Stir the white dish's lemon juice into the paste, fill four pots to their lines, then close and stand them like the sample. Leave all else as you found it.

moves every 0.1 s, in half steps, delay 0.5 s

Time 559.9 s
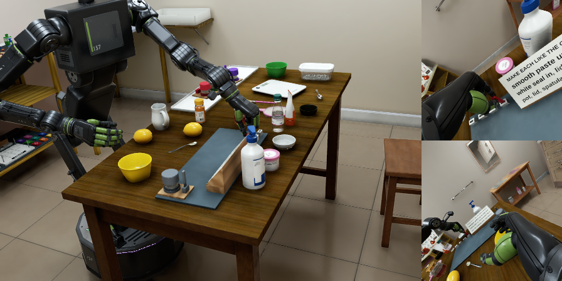C527 R407654582588526540541500409066t515506624i521587625m504587625r488587622l473588610e285626607 L520673594500600500409500541000t515463625i516443626m506456574r490460566l479461560e464622674

Lm500500497r500500497l500500498
hold
L501492503t502487496m500500497r499499497l500499498
L501484503
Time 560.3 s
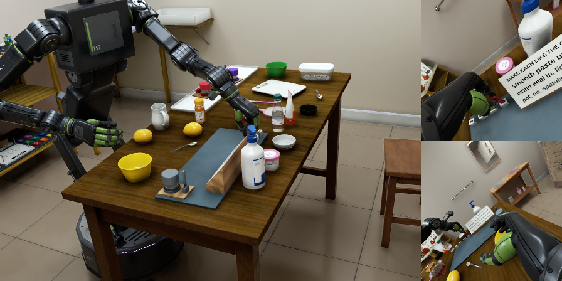C527 R407654582588526540541500409066t515506624i521587625m504587625r488587622l473588610e285626607 L521673594500600500409500541000t515462623i516444625m506456570r491460562l479460556e464622674

L501474503m500500497l500499498
L498464503
L499456506m500499498r500498499l500499499
L500452512
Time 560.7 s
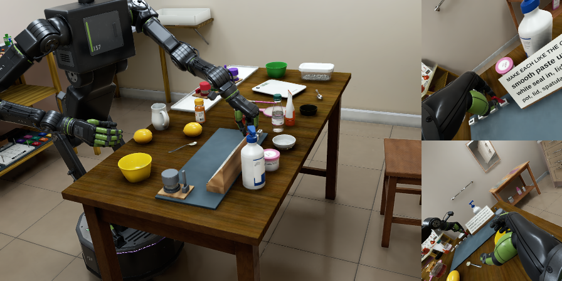C527 R407654582588526540541500409066t515506624i521587625m504587625r488587622l473588610e285626607 L520673594500600500409500541000t515462623i516444625m506456567r491460559l479460553e464622674

L504448525500502500500
L505448547
L509450572500504500500
L511448597500504500500
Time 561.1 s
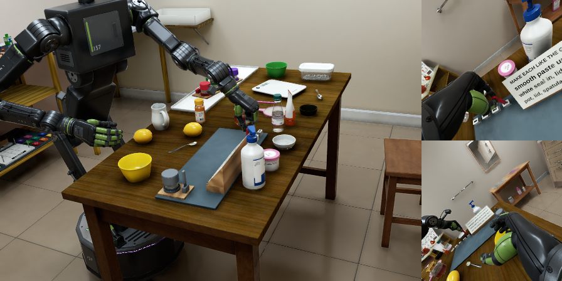C527 R407654582588526540541500409066t515506624i521587625m504587625r488587622l473588610e285626607 L521668594500600500409500541000t515462624i516444625m507456564r490459557l478459551e465622675

L513448609500504500500
L513448614500504500500
L513450616500506500500
L511454617
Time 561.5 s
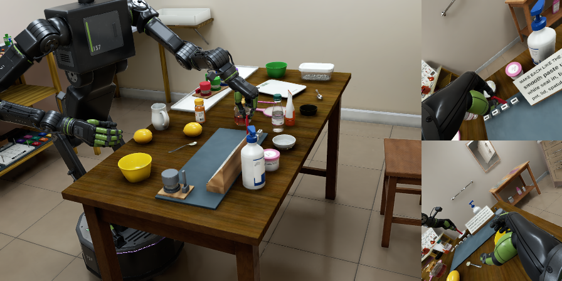C527 R407654582588526540541500409066t515506624i521587625m504587625r488587622l473588610e285626607 L521658599500600500409501542000t515462624i516444625m507455563r490457556l478458551e469623680

L505462619501504503500
L497472621499506502500
L491484624500506500500e499506613
L485492625500504500500
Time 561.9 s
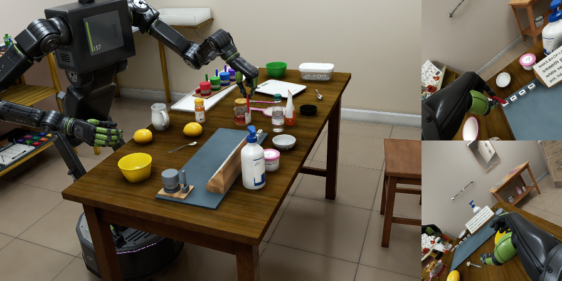C527 R407653583588526540541500409066t515506624i521587625m504587625r488587622l473588610e285626607 L524647621502600499410502544000t515462624i516444625m507455563r490457556l478458551e475629698

L481494628500504500500
L478496626499504502500
L473498623499504502500
L468498620500506500500
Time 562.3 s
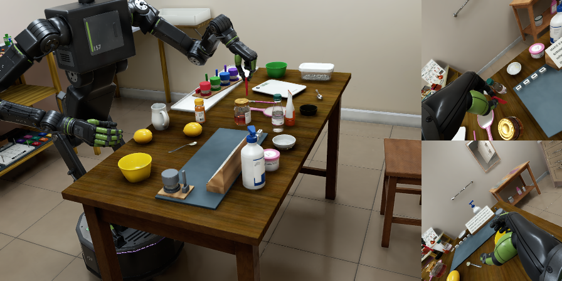C527 R408654583588526540541500409066t515506624i521587625m504587625r488587622l473588610e285626607 L524638649502600498413502548000t515462624i516444625m507455563r490457556l478458551e477631718

L460496618500506500500e431498603
L453496616e417512584
L447498615500504500500e405522565
L447500612500506500500e399530548
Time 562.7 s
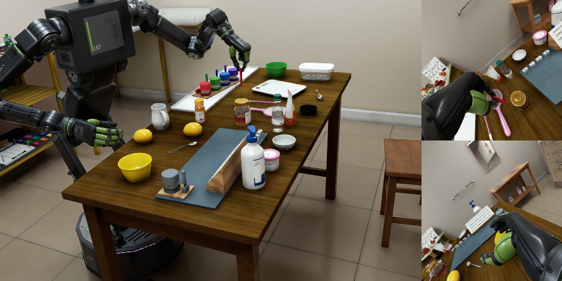C527 R408653583588526540541500409066t515506624i521587625m504587625r488587622l473588610e285626607 L521638673502600498414503551000t515462624i516444625m507455563r490457556l478458551e473632744

L443506610e390534534
L439516606501504503500e384532521
L436526599501504503500e377532509
L430538596500504500500
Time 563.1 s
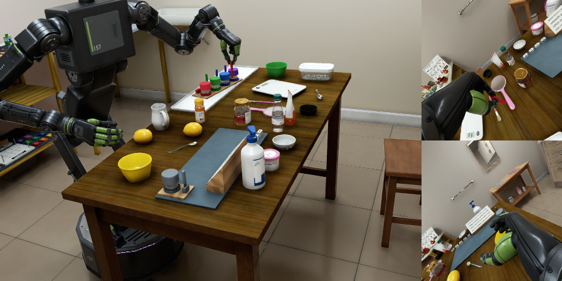C527 R407653583588526540541500409066t515506624i521587625m504587625r488587622l473588610e285626607 L511637701503600498416504554000t515462624i516444625m507455563r490457556l478458551e458632767

L426546591500504500500
L426548589500504500500
L429548583500504500500
L434550578500504500500
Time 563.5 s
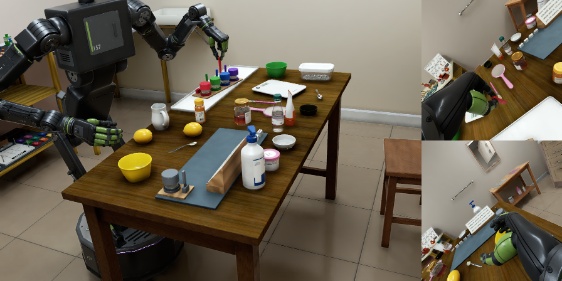C527 R407653583588526540541500409066t515506624i521587625m504587625r488587622l473588610e285626607 L498639724503600497418504557000t515462624i516444625m507455563r490457556l478458551e435639774

L447550564
L462550545e444500470
L478544526499502502500e467504474
L491534511
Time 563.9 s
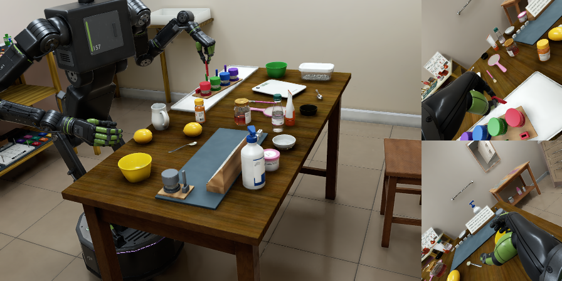C527 R407653583588526540541500409066t515506624i521587625m504587625r488587622l473588610e285626607 L482649744504600497420505560000t515462624i516444625m507455563r490457556l478458551e405643772

L499522502
L501510498502500501500
L502502501
hold
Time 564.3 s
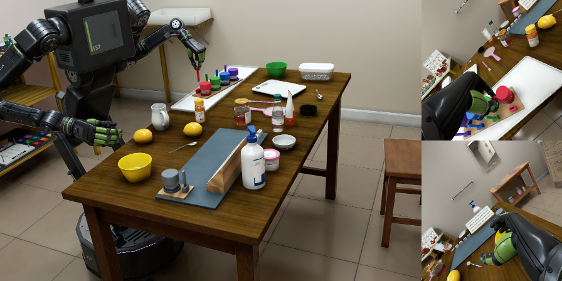C527 R407653583588526540541500409066t515506624i521587625m504587625r488587622l473588610e285626607 L472660756504600497421505561000t515462624i516444625m507455563r490457556l478458551e386642766

hold
hold
hold
L502500497
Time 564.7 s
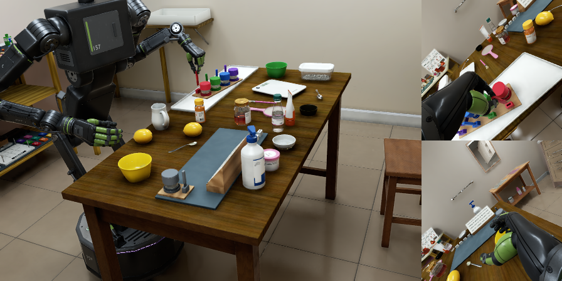C527 R407653583588526540541500409066t515506624i521587625m504587625r488587622l473588610e285626607 L471664757504600496422505562000t515462624i516444625m507455563r490457556l478458551e384643763

L503500495
L503500495
L504500498
hold
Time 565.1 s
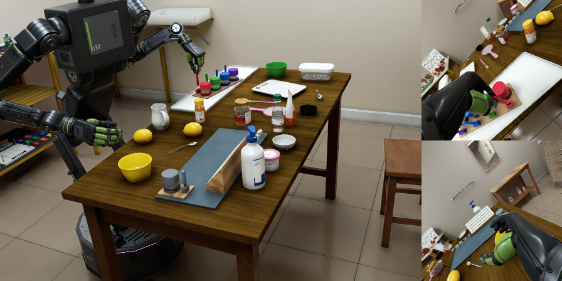C527 R407653583588526540541500409066t515506624i521587625m504587625r488587622l473588610e285626607 L471664757504600497422505562000t515462624i516444625m507455563r490457556l478458551e384643764

hold
hold
hold
hold
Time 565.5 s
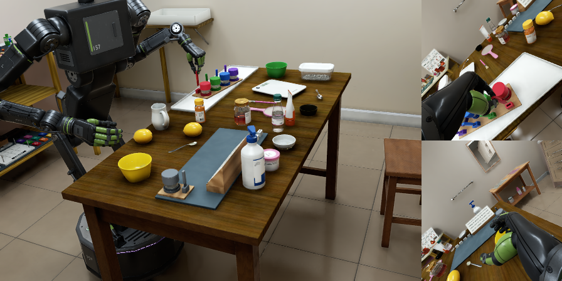C527 R407653583588526540541500409066t515506624i521587625m504587625r488587622l473588610e285626607 L471664756504600497422505562000t515462624i516444625m507455563r490457556l478458551e384643763

L500502500
L498504499
L496508500
L494510499t503487495i502511496
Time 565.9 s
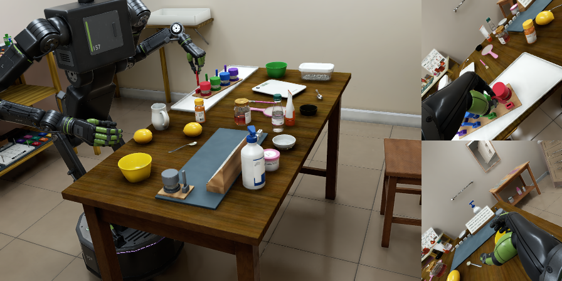C527 R407653583588526540541500409066t515506624i521587625m504587625r488587622l473588610e285626607 L471664756504600497422505562000t515462624i516444625m507455563r490457556l478458551e384643763

L494510499
L496508500
L500508500
L503510499
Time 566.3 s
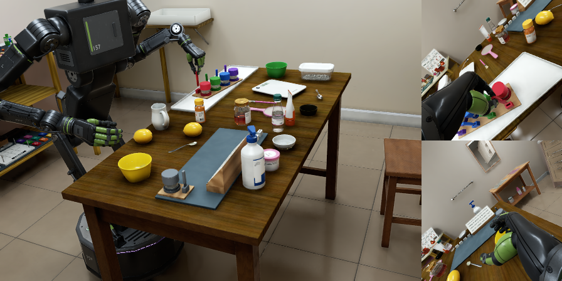C527 R407653583588526540541500409066t515506624i521587625m504587625r488587622l473588610e285626607 L471664757504600497422505562000t515462624i516444625m507455563r490457556l478458551e384643763

L505510499
L507510500
L504510500
L503510499
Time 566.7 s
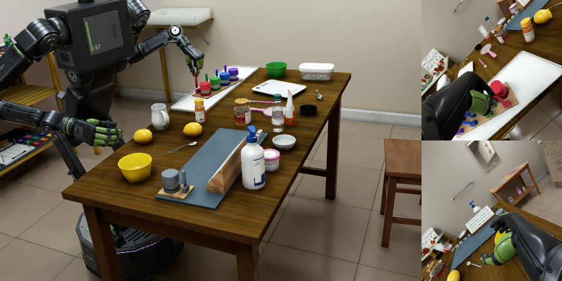C527 R407653583588526540541500409066t515506624i521587625m504587625r488587622l473588610e285626607 L469667757504600497422505562000t516461624i516444625m507455563r490457556l478458551e382643761

L501510498
L501510498
L500512500
L500512500
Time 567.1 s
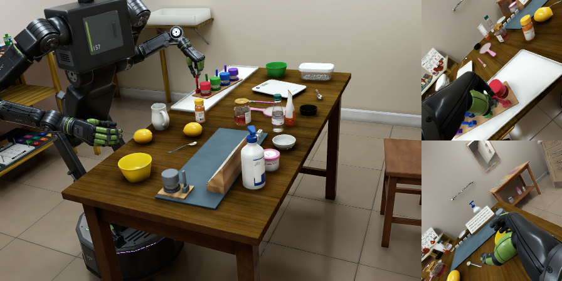C527 R407653583588526540541500409066t515506624i521587625m504587625r488587622l473588610e285626607 L470669757504600497422505562000t516461624i516444625m507455563r490457556l478458551e382643761

L501510498
L503510499
L503510499
L501498498
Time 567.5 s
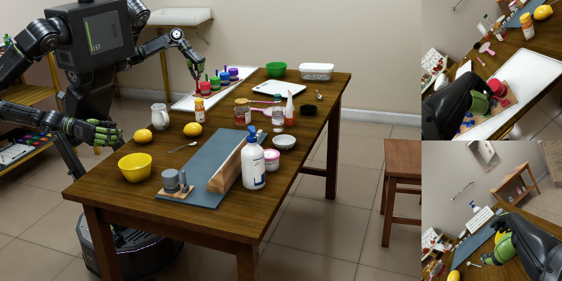C527 R407653583588526540541500409066t515506624i521587625m504587625r488587622l473588610e285626607 L470671757504600497422505562000t516461624i516444625m507455563r490457556l478458551e382644760

hold
L502500501
Lt501488496
hold
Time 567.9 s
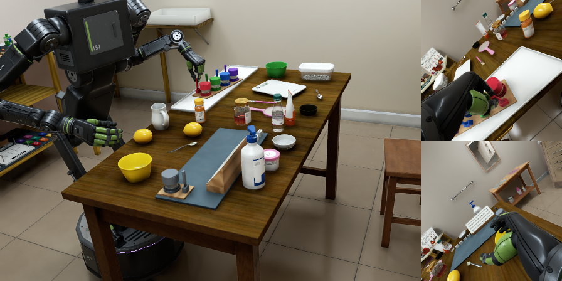C527 R407653583588526540541500409066t515506624i521587625m504587625r488587622l473588610e285626607 L470673757504600497422505562000t516461623i516443625m507455563r490457556l478458551e382644759

hold
hold
Lt501492497i501508497
Lt500498499i500502499
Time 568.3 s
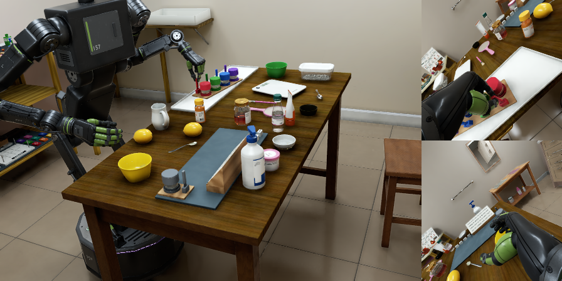C527 R407653583588526540541500409066t515506624i521587625m504587625r488587622l473588610e285626607 L470673757504600497422505562000t516461623i516443625m507455563r490457556l478458551e381644759

Lt500501500i500499500
Lt500503500i500497500
Lt500506500i500495500m500500501
Lt500507500i499494500m500499504r500502503l500500503
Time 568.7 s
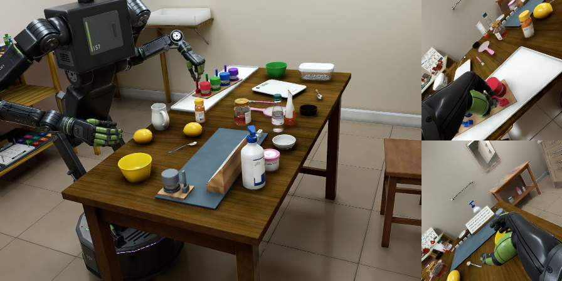C527 R407653583588526540541500409066t515506624i521587625m504587625r488587622l473588610e285626607 L470673757504600497422505562000t516461624i516443625m507455563r490457556l478458551e381644759

Lm500500505r500502506l501502505
Lm500502507r500502505l501503505
Lt500501501m500501504l501502504
Lr500500502l500500503
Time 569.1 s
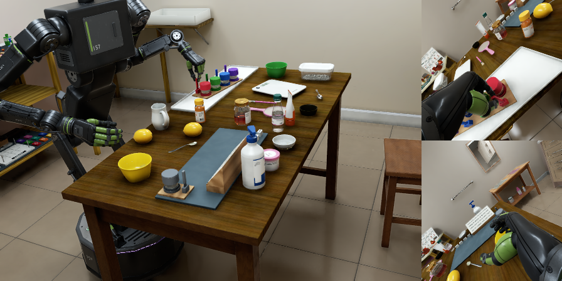C527 R407653583588526540541500409066t515506624i521587625m504587625r488587622l473588610e285626607 L470673757504600497422505562000t516463624i516442625m507455563r490457556l478458551e381644759

Lm500500502r500500502l500500502
Lr500500502l500500502
Lm500500502r500500502
L503498499t500508500i500493501m499500502r500500502
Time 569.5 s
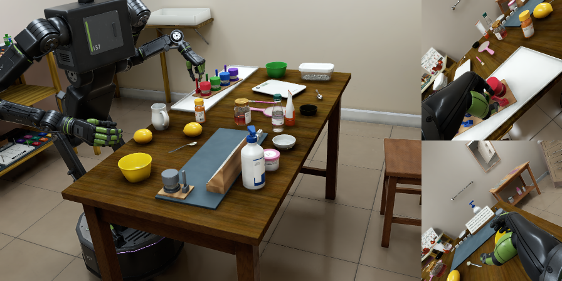C527 R407653583588526540541500409066t515506624i521587625m504587625r488587622l473588610e285626607 L470673757504600497422505562009t516470624i515435625m507456569r490460562l479460556e381644759

L503490499t500520500i500481501
L501480498i500482500m500500502
L498468499
L498456496
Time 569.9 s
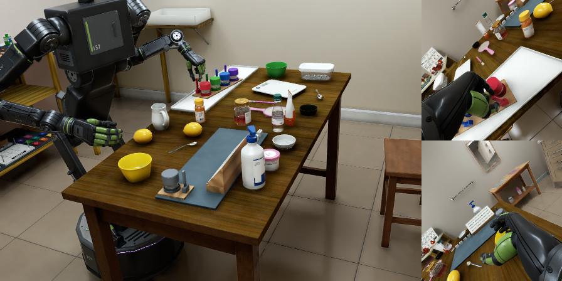C527 R407653583588526540541500409066t515506624i521587625m504587625r488587622l473588610e285626607 L470673757504600497422505562010t515470625i515435625m507456572r490460564l479461559e381644759

L489448491
L478442483
L468442475
L465446473
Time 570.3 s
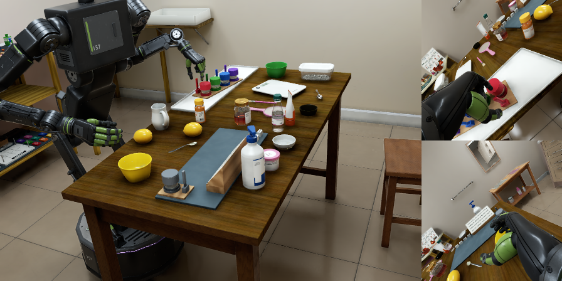C527 R407653583588526540541500409066t515506624i521587625m504587625r488587622l473588610e285626607 L470671757504600497422505562033t515486625i515419626m506456574r490460566l479461559e382644760

L470458476e480492495
L480472484
L492486491
L498494496
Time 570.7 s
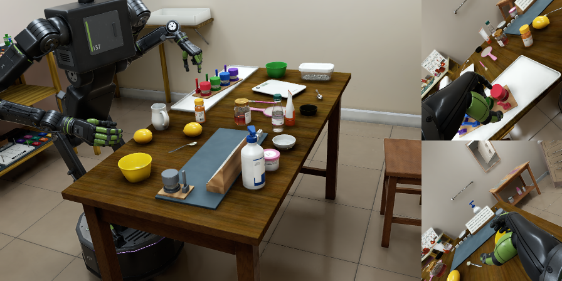C527 R407653583588526540541500409066t515506624i521587625m504587625r488587622l473588610e285626607 L467660755504600497422505562040t515490625i515416625m506456574r490460566l479461559e380641763

hold
hold
hold
hold
